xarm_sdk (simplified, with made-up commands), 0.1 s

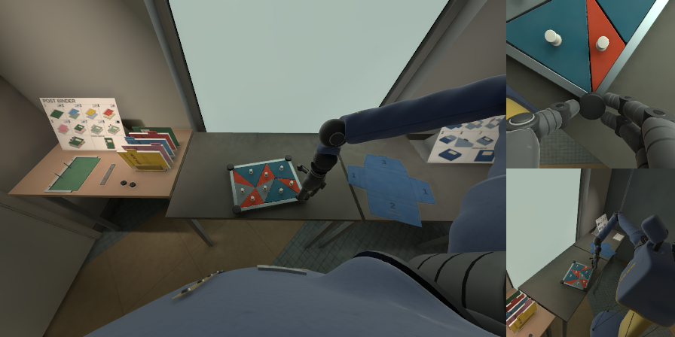R 482 -300 57, 0 1 -100, 55 -83 0, 33, tips 0 -28 176, 15 28 178, -15 27 177. Base. Camera 129 -15 767, 60 -6 -80, -11 -99 0
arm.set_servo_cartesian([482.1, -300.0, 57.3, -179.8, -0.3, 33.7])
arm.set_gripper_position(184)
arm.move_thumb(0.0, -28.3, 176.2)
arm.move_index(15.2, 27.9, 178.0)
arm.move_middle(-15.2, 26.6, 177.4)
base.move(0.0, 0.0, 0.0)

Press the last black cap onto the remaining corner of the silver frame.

arm.set_servo_cartesian([482.0, -300.9, 55.0, -179.8, -0.3, 33.7])
arm.set_gripper_position(101)
arm.move_thumb(0.0, -17.3, 173.2)
arm.move_index(15.2, 18.9, 175.0)
arm.move_middle(-15.2, 19.6, 175.4)
